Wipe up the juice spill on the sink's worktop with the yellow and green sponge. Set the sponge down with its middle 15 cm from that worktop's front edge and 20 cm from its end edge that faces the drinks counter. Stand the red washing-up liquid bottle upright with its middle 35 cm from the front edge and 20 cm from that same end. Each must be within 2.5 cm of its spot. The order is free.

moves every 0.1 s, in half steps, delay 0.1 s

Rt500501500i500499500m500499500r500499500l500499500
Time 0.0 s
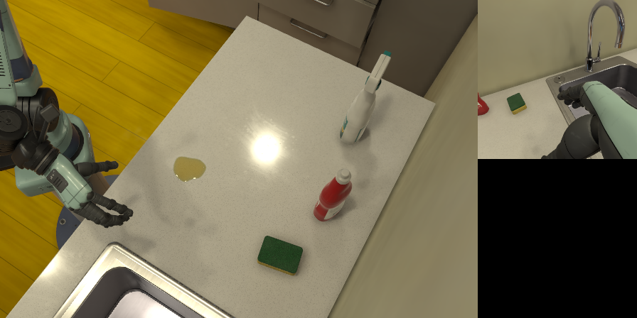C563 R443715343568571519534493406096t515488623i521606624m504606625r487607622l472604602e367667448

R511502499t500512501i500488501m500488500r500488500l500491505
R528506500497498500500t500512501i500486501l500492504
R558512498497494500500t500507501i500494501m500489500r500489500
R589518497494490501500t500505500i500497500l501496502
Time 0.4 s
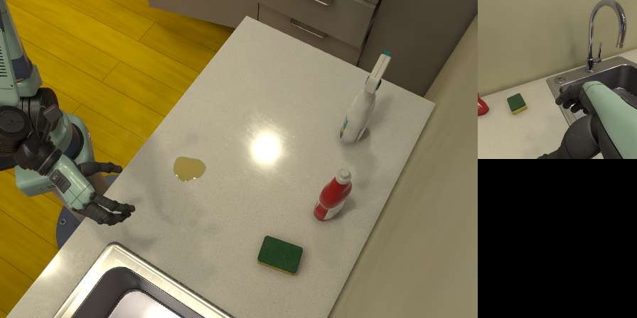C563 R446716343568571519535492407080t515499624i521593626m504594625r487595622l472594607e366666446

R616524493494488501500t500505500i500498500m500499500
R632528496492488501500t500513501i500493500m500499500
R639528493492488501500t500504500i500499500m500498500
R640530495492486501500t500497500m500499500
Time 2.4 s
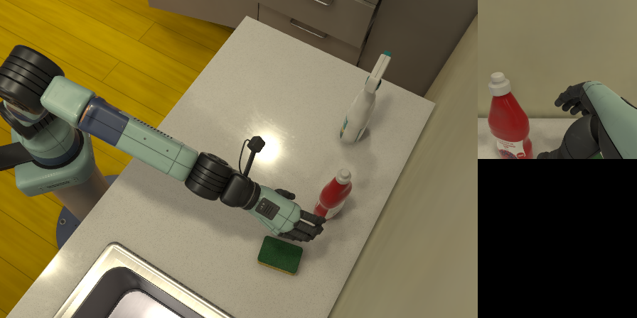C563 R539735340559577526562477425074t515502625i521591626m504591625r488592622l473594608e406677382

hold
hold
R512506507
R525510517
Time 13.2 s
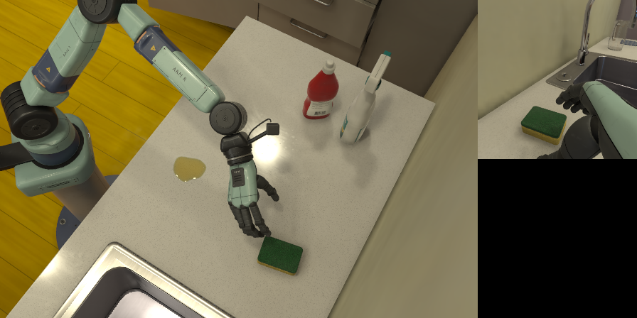C563 R519750335553577464469478407083t515498624i521596625m503596625r488597622l473597606e432694446

R489506453
R496502476
hold
hold
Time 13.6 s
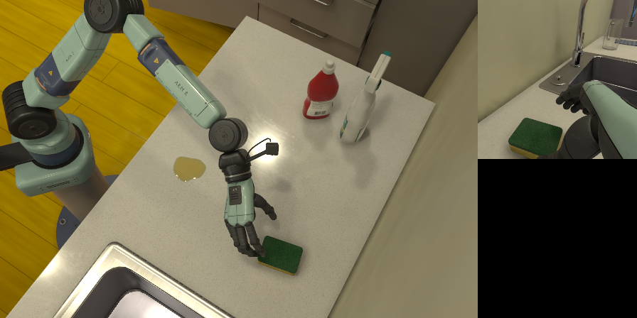C563 R518750331552577463468478408083t515498624i521596625m503596625r488597622l473597606e434695443

hold
R508514493
R518528487
R534550476
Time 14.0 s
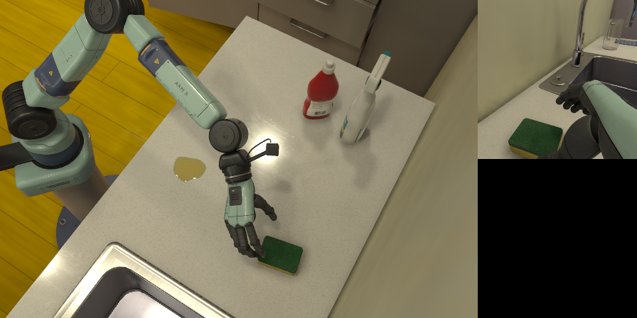C563 R519752330552577463468478408083t515498624i521596625m503596625r488597622l473597606e435696442

R543562468
R548566466
R543560468498502499500
R536550475
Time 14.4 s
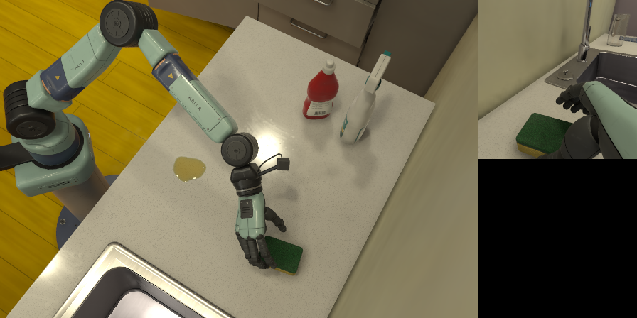C563 R527762325552577463467478408083t515498624i521596625m503596625r488597622l473597606e443704437

R529540480
R518526487500500500500
hold
hold
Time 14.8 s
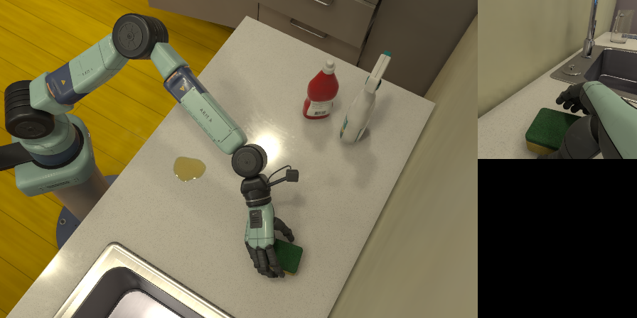C563 R530766323552577462467478408083t515498624i521596625m503596625r488597622l473597606e447709435

R500502500
hold
hold
Rt500514500i500487500m501487500r500489500l500490503
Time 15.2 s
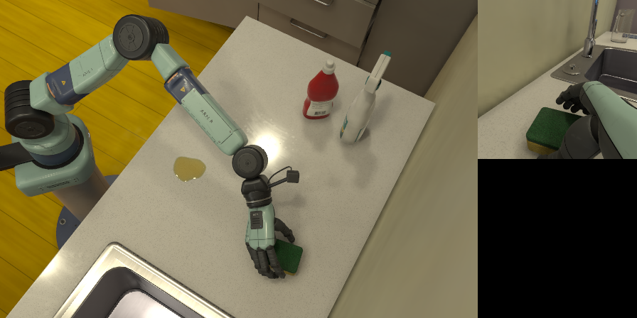C563 R530767323552577463467478408083t515498624i521596625m503596625r488597622l473597606e447709435

Rl500489503
Rt500508500i500495500m500493500r500493500l500493502
Rt500507500i500498500m500499500r500493500l500495500
Rt500516499i500493500m500496500r500493500l500495500
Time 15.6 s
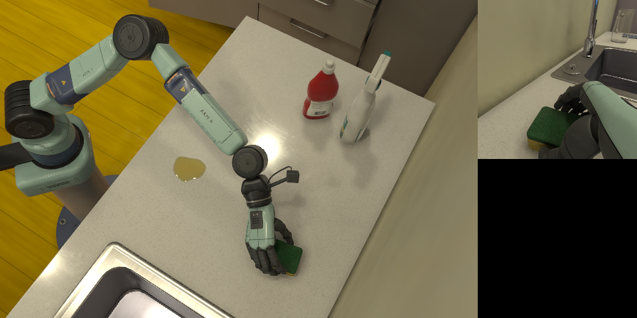C563 R530767323552577462467478408062t516509624i521586625m504586625r488586622l473586609e447709435

Rt501524497i500487499m500493499
Rt501522496i500488499m500492499r500495500l500497500
Rt500514497i500491499m500493499r500493499l500495500
Rt499507499i500495500m500494500r500492499l500493500
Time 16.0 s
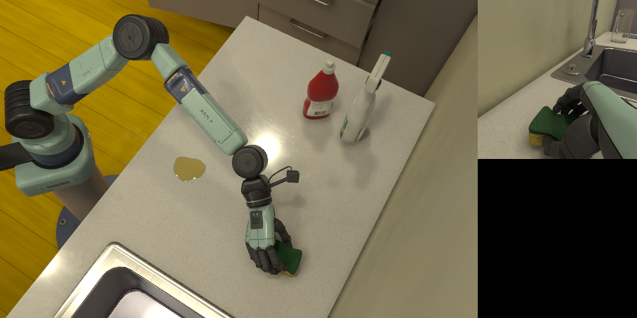C563 R530767323552577462467478408039t517525623i521576625m504580624r488580622l472581609e447709435

Rt498503500r500492500l500493500
Rt498501500i500498500
Rt498501500m500497500r500495500l500497500
Rt498501500i500499500
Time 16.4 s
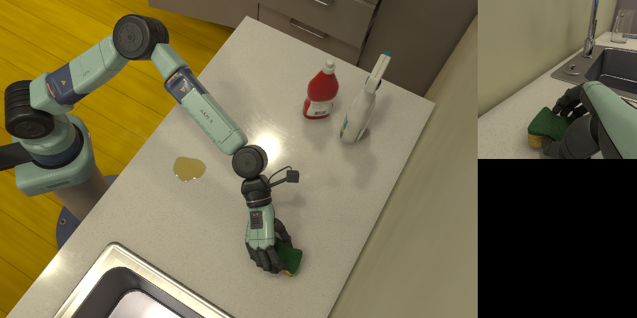C563 R530766323552577462467477408042t517520624i521575625m504577625r487574622l472575609e447709435

hold
Rt499503500
R500500500t499503500i501500500m500499500
R500492500t499503500
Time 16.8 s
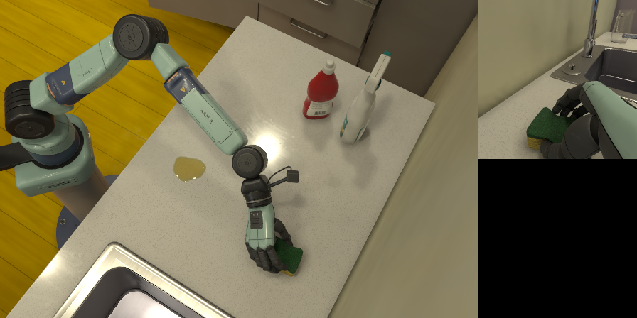C563 R530766323552577462467477408045t516516625i521576625m504577625r487573622l472574609e447709435

R499480502
R495464503i500499500
R489454507t499504499
R487456510
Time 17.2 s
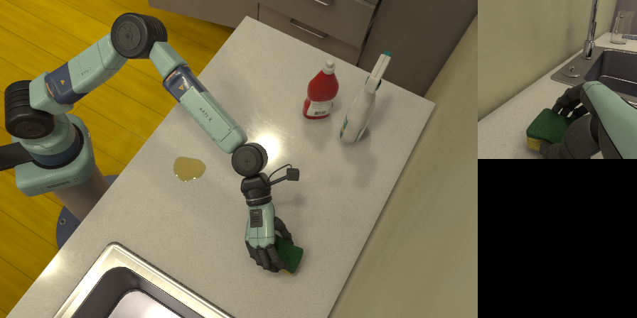C563 R529762323552577462467478408047t516515625i521576625m504577625r487573622l472574609e445707435

R487466510
R491480508
hold
hold
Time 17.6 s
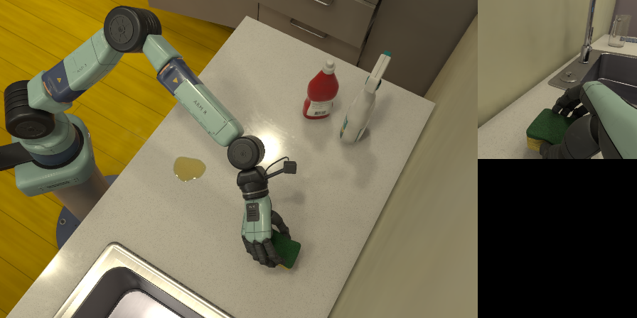C563 R528758324552577463467478408047t516515624i521576625m504577625r487573622l472574609e443704436

hold
R490500515500504500500e491492511
R475500534500508500500e484492533
R455500566500514500500
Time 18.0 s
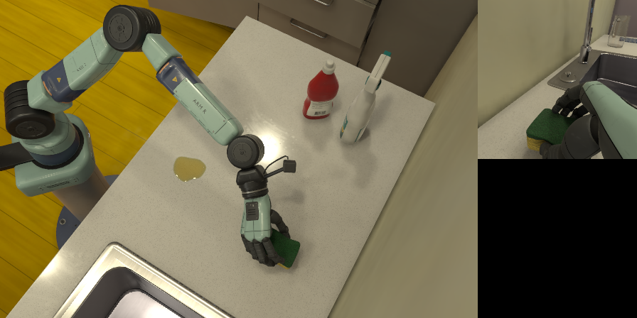C563 R526758327551577461465478409047t516515624i521576625m504577625r487573622l472574609e442703438

R436502589500520500500
R422502609500524500500
R416502617500528500500
R412502622500528500500
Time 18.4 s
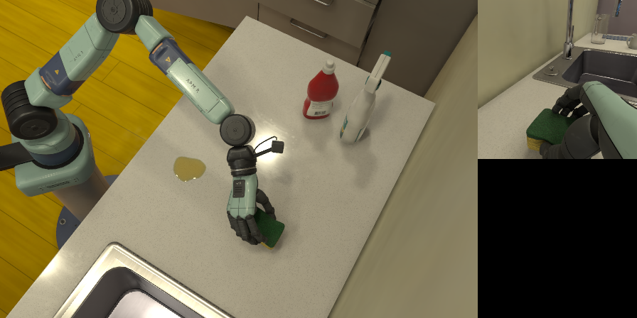C563 R514758343546577455454478414047t516515624i521576625m504577625r487573622l472574609e435702453

R411502623500530500500
R410502625500530500500
R411502623502530501500e424498585
R411502623502528501500e422498578
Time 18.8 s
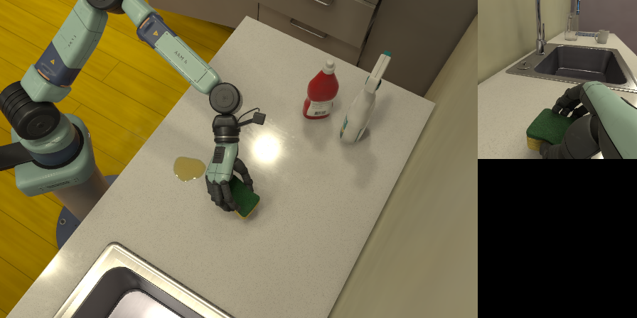C563 R501758360540576449442478421047t516515624i521576625m504577625r487573622l472574609e424703469

R411504623502528501500e421498570
R412504619499528502500e422502565
R419506614499528502500e427504559
R429510597499522502500e436506548
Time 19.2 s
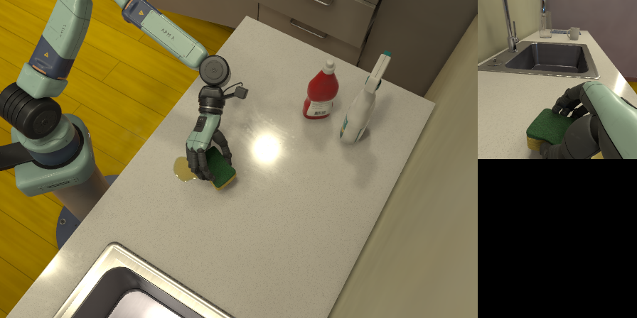C563 R487759379532577444432478431047t516515624i521576625m504577625r487573622l472574609e411702480

R442518579e446506539
R459532554e466512529
R475542534
R489544517
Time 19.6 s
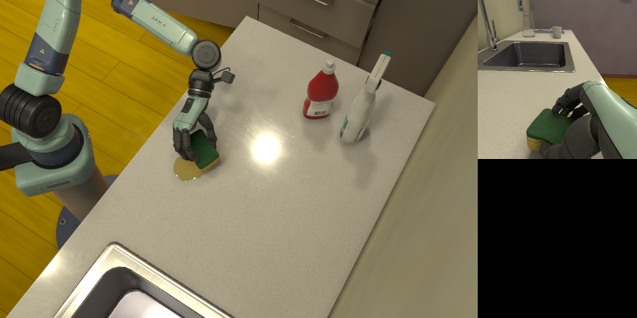C563 R479763389528576442428477435047t516515624i521576625m504577625r487573622l472574609e404704485

R497538507
R499526502
hold
R500506500l500499500
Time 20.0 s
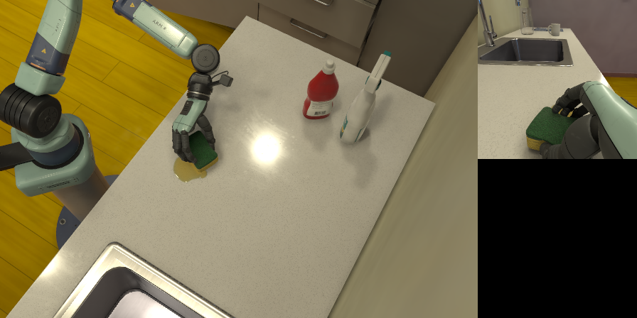C563 R478767390528577442428477435047t517515624i521576625m504578625r487573622l472574609e405706487

hold
hold
R488502490
R472502477
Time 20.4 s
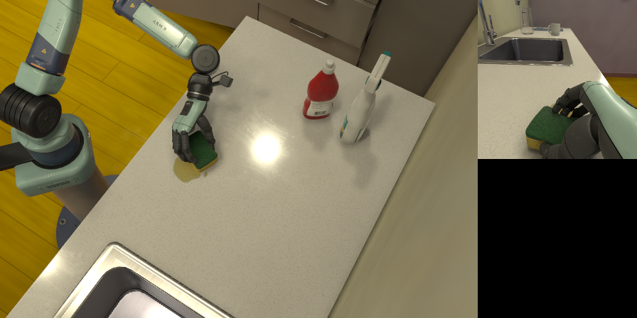C563 R478767390528577442428477435047t517515624i521576625m504578625r487573622l472574609e405706487

R452502464
R440502454
R433502449
R432502448
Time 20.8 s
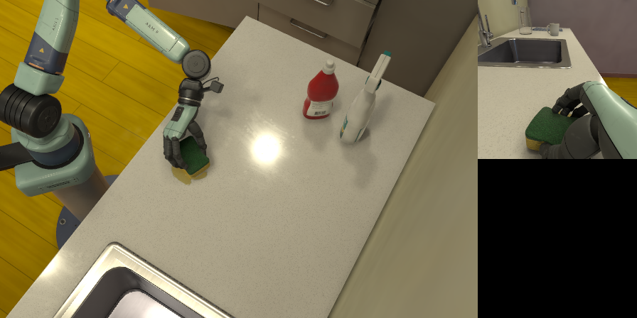C563 R469767383528577442428477435048t517514624i521576625m504578625r487573622l472574609e402704486

R431502445
R440502444
R466502447
R498502455
